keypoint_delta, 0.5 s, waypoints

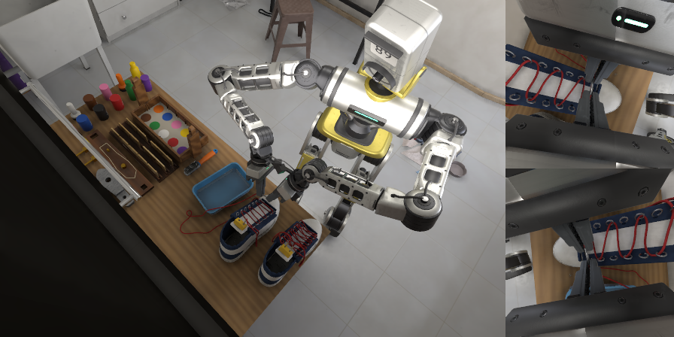R 77 974 452, 4 88 -47, -54 -37 -75, 4. L 112 969 430, -53 85 -5, 54 38 75, 3. Base. Camera 1859, 5 87 49, 100 -5 0

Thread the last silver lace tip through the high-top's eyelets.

R496502503515500501504493487 L500503497496497502501501509 B500500500
